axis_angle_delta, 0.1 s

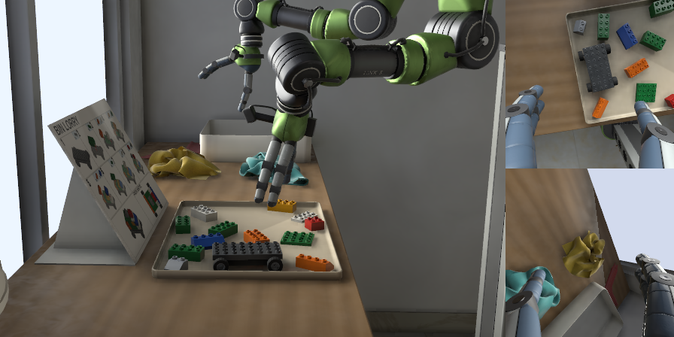R 620 -364 258, 59 -5 -81, 78 -25 58, 126, tips 0 -75 146, 12 74 147, -12 74 147. L 395 351 167, 20 -3 -98, -14 -99 1, 126, tips 0 75 145, 12 -74 147, -12 -74 147. Base. Camera 284 1497 453, 13 -97 -22, -99 -13 1

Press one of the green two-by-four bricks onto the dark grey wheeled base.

right position: 0.3 -0.5 -0.4; rotation: 0.81 0.59 -0.03 0.4; index: 0.0 0.0 0.0; middle: 0.0 0.0 0.0
left position: 0.3 -0.4 0.0; rotation: 0.81 0.59 -0.02 0.4
base: 3.3 -3.6 1.5
